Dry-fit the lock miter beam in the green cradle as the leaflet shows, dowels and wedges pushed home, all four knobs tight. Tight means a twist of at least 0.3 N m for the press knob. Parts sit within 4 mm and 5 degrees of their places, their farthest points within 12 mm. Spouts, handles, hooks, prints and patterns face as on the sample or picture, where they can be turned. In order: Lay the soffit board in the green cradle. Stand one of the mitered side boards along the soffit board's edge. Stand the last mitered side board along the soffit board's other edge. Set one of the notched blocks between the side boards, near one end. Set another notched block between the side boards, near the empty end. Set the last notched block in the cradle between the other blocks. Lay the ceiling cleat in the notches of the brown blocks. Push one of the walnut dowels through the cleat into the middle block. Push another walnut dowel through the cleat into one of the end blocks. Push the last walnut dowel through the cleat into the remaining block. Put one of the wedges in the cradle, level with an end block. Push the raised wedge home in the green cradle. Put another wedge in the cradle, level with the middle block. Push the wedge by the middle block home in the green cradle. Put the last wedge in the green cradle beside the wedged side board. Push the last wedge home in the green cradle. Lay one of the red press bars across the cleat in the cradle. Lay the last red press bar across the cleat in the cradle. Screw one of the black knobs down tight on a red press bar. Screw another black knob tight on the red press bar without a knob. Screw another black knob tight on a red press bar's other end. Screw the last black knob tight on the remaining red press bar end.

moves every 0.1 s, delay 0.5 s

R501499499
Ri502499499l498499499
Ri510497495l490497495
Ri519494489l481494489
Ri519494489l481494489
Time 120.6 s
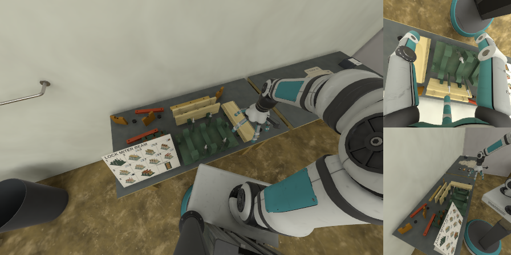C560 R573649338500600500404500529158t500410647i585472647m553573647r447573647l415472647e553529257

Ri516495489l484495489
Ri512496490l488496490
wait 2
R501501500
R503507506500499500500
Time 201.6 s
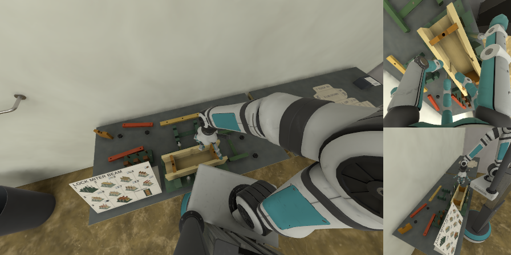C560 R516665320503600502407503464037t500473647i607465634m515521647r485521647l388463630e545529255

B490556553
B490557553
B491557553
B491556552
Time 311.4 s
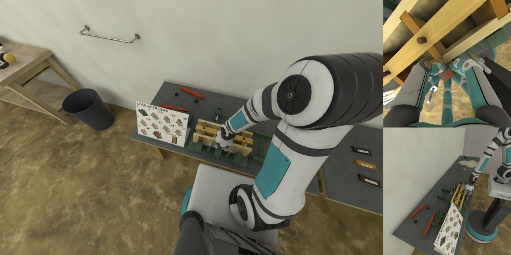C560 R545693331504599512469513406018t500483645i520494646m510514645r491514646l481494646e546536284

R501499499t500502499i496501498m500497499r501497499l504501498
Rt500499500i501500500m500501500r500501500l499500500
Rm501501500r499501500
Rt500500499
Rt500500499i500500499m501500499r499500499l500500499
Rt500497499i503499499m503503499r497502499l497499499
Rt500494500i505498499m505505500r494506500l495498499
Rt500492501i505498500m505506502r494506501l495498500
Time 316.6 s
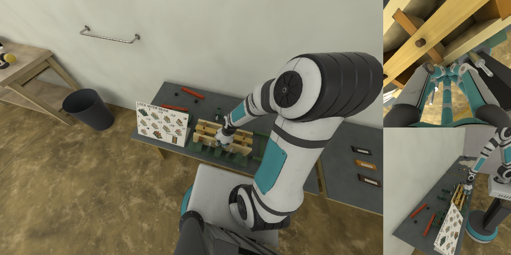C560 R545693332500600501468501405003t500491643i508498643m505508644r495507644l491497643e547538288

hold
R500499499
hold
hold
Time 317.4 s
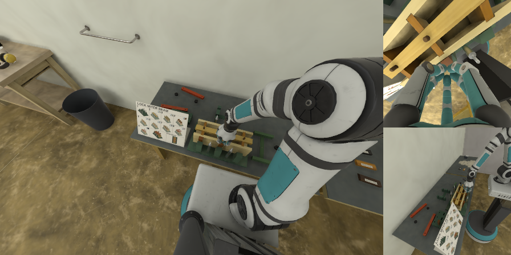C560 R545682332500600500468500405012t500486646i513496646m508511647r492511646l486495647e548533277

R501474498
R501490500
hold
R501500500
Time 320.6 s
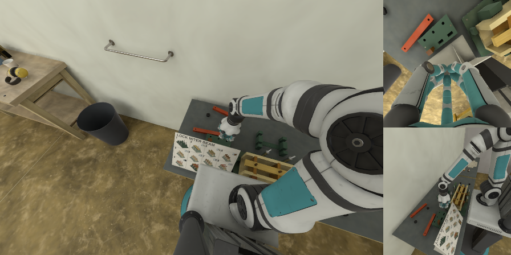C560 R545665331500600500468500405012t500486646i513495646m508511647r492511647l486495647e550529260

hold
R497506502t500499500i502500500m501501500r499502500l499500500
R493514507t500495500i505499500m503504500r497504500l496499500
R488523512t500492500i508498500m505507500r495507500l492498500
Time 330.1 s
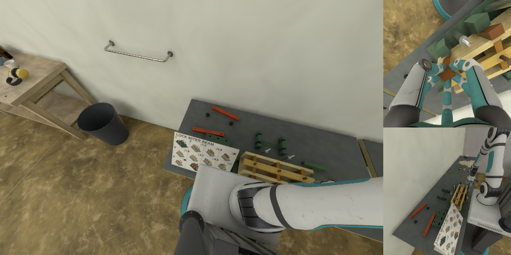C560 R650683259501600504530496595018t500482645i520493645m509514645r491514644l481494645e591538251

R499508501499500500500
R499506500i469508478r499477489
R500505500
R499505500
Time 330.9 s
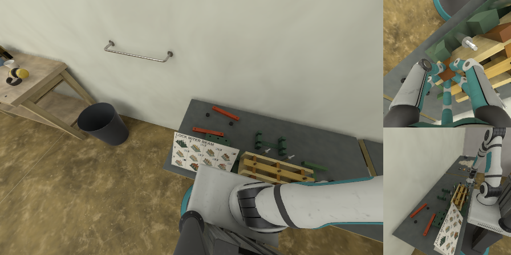C560 R650691259501600503530497595018t500482645i520493645m509514645r491514645l481494645e597542252

Rt500506497i491502496m500494498r500494498l509502496
Rt500499500i500500501m501500500r499500500l500500501
Ri501500500m501500500r499500500l499500500
R499500500t500499499m501500499
Ri500500499m501500499r499500499l500500499
Rt500497499i502499499m503501499r497501499l498499499
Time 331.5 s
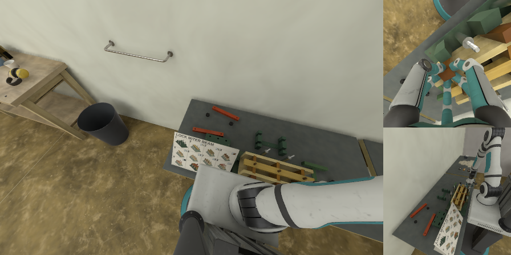C560 R650693259501600503531497595019t500482645i520493645m509514645r491514645l481494646e597542252

Rt500496500i503498499m504502500r496502499l497498499
Rt500497500m504502500r496502500
Rr497502500
R500498499i499500500
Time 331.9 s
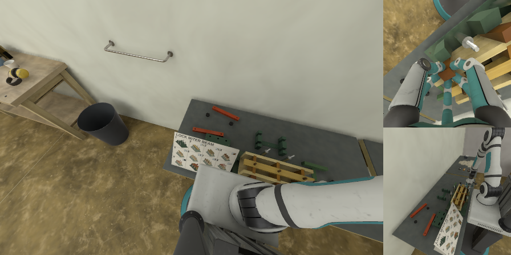C560 R650693259501600503531497595023t500480645i522493646m510516645r490516645l479493646e597542252

R500493500m499500500r500500501
R499487500t500498502i502500502m501502502r498502502l499500501
R498486499499500500500t500501502i500501502m499499502r501499502l502501501
R499488498497500501500t500505501i496502501m498496501r503496501l506503501
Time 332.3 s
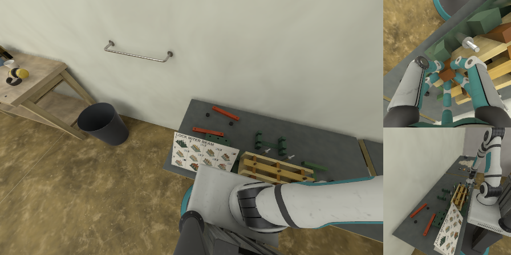C560 R650693259501600503531497595030t500477645i525491645m513519645r487519645l476492645e598542252

R499493499t500509500i492503500m495492500r505493500l509504500
Rt500505500i489504500m497496500r503496500l509503500
Rt500504500i495502500m497496500r503496500l505502500
Rt500503500i495502500m498497500r502497500l504501500
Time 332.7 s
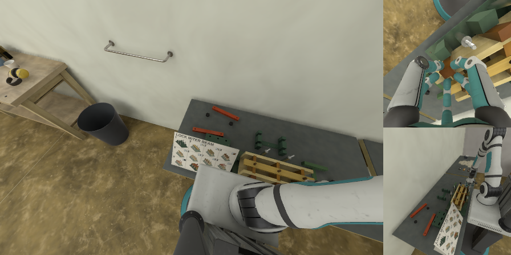C560 R650689259501600502531498595033t500476646i525491646m514520646r485520646l476491646e594540252

Rt500503499i496501498m497495498r503496498l504501498
Rt500501500i498500500m499499500r501499500l501500500
R500500501t500504498i494502497m496495497r504495497l506502497
R500502502t500510495i486505492m491488492r509488492l514505492
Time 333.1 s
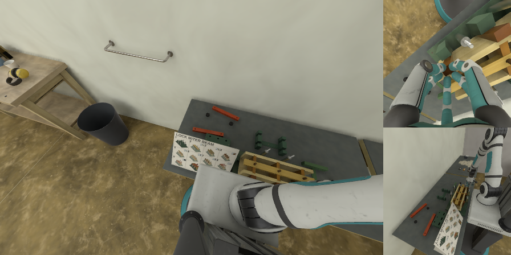C560 R649687259500600500530500595020t500483646i517495647m510514647r489515647l484495647e593540252

R500505502t500500499i499501499m499499499r501499499l501500499
R500507501t500499500i499500500m500499500r500499500l501500500
R500508500t500497502i504499502m503504502r498503502l496499502
R500510500i503499502m502504503r498503503
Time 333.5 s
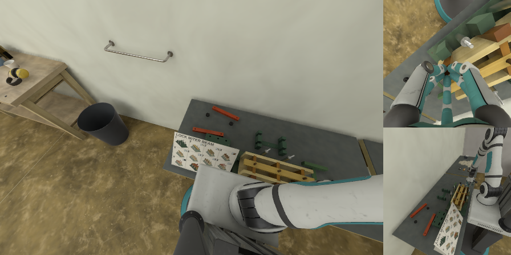C560 R650687259500600500531500595013t500486646i513496646m508511646r492512646l487496646e593540252

R500514500m503505503r497504503l496499502
R500516500i504499503m503505504r496504504l495499503
R499515500i505499503m503506504r496505504
Ri506499504m504507505r496506505l494499504
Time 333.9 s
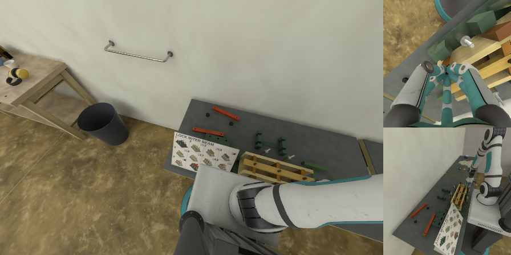C560 R650689260500600500530500595008t500486646i511496644m507508644r494509644l490496644e595541253

Rr495506505
Ri507499505m505508505r495507505l493499504
Rm505508505r494507505
Ri507499504m505508505r494507505l493499503
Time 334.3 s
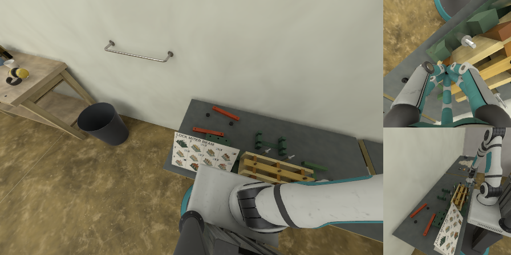C560 R651691260501600501531499595008t500486646i511496644m507508644r494509644l489496645e597542253

R499511500i508498504m506508505r494508505
R499513500i509498504m506509505l493498503
R499515500r493508505
R499515500m507509505
R498514500i509497504m507509505r493509505
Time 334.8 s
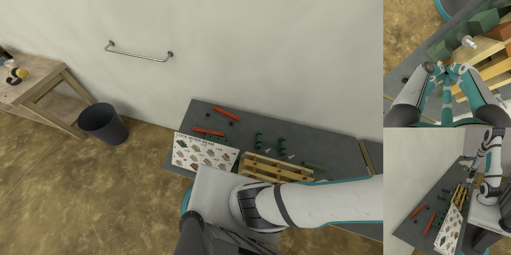C560 R651691260501600501531499595010t500486646i511497646m507510645r493510646l488496646e597542253

Ri509497505r492509505
Rm507510506
Ri510497505
Ri510496505m508510506r492510506
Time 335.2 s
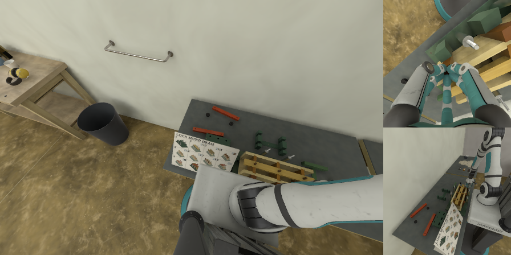C560 R651693260501600501531499595011t500486647i512496646m507510646r493510646l485496647e599543253

R499511500l496498502
Ri511496505r492510506l497498502
R498512501m509511506r491510505
R498513501l498498502
Ri511495504
Rr491510505l499499501
Ri511495504
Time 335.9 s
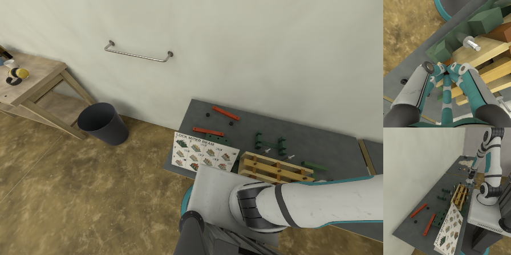C560 R651693260501600501531499595011t500486647i513497646m507511646r493511646l484495647e599543253

Rm509512506
Rl499500500
Ri509496504r491509506
R498508500m509513506l499500500
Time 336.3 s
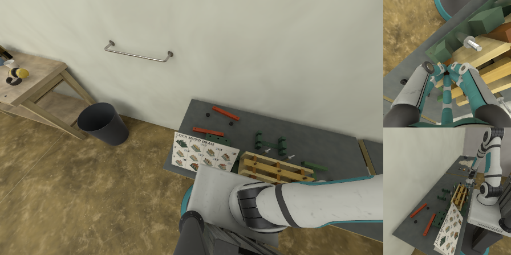C560 R651694260501600501531499595012t500486647i515495647m508510646r492512646l485495648e600543253

R499501500l501500500
R500493501t500503500i498500501m500500502r499500502l505502499
R500484501t500505500i490504498m496494499r504494499l507502499
R495474502499500502500i488505497m492489497r508490497l507502499
R487466503500500504500t500505500i490504497m493491497r507491497l506502499
R477470507500500504500t500505500i491503500m495492501r506492501l507502501
R465484510500500505500t500506500i491503501m495493501l508503501
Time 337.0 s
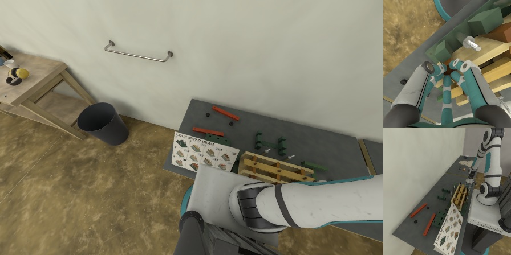C560 R650691260500600500531500595020t500487647i519493650m512517650r488516650l486495647e598543253

R459500513500500506500t500504498i491503499m495493498r506492498l509503499
R459512513500500506500t500508496i489504492m492489494r509488494l511503494
R462519512500500505500t500508496i489504494m493491495r507490495l511504495
R464521511500500505500t500509496i489505494m493491495r507490495l511505495
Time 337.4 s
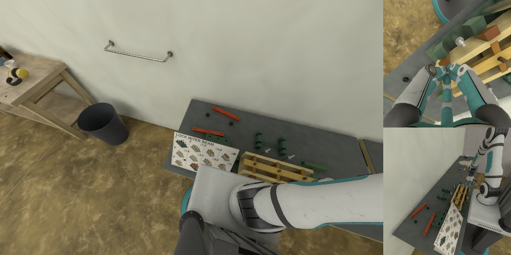C560 R645680261496600500531501595006t500490648i512496649m506509649r493509650l489497649e587537252

R470519509500500504500t500508496i489505495m494492496l511505495
R478515507i490505495r508491495
R487509504501500501500t500507496m495493496l510505495
R494503501i490505494m495492495
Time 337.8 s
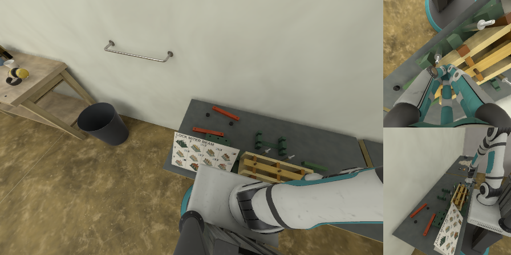C560 R628684266488599500530504595002t500490649i510495651m505505650r494507651l490496651e583535255

Rt500507496r508490495l509504495
R500500499m495491495r508490494
Ri491504494r508490494
R500502500t500506496r509490494l508504495
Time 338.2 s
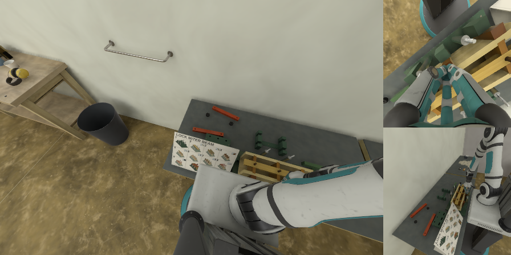C560 R618690270485599500530505595002t500491649i511496651m506506651r494507651l491497651e586536257

R500505500
R499507500i491504495
R499510500t500506496i491505495l507504495
R498512500i491505495
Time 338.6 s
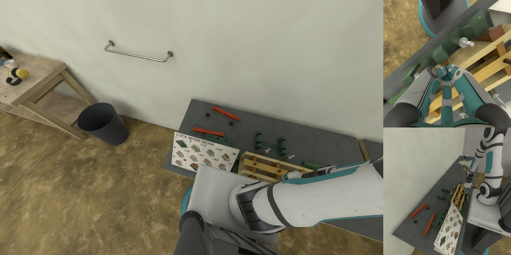C560 R618690270484599500530505595003t500491648i511496651m506507651r494508651l491497651e586536257

R498514500t500506496i492505495m494492495r506492495l506505496
R497514499m494492496
R497511499i492506495m495492496r505492496l506506497
Ri492506495
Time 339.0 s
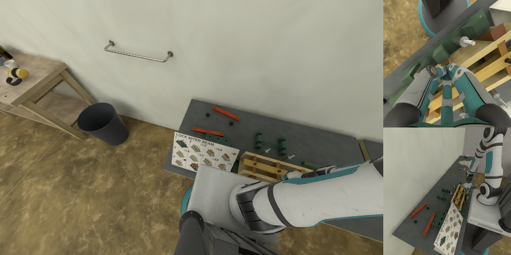C560 R619691270485599500530504595002t500490648i512495650m508505651r497506650l491496650e587537258

Rt500505497i492506495l505506497
Ri493506495m495493496
R497506500t500505497m496493496
R499501500l504505497
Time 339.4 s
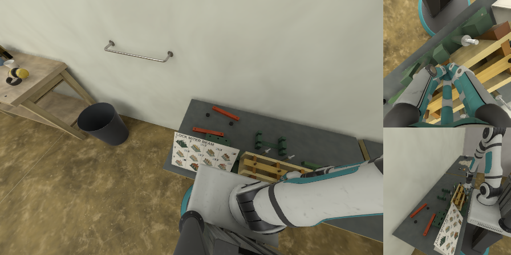C560 R619693270486599500530504595001t500490647i512494650m508505651r497505650l491496650e588538258

R500494500m497494496
R501487500t500504497i494507496
R500479500m497494497r507492495l505505496
R499474499t500504497m496494497r506492495
R499474499
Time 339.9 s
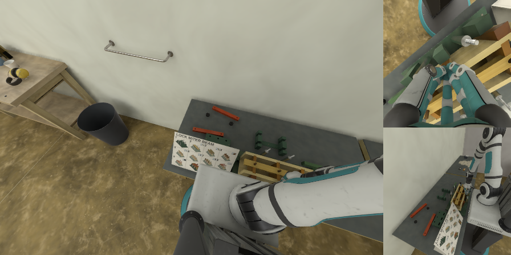C560 R618693270485599500530504595000t500490647i513493650m508503650r496506650l490496650e588538258

R500480500
R500488500
Ri494507496m495494496r505492496
hold
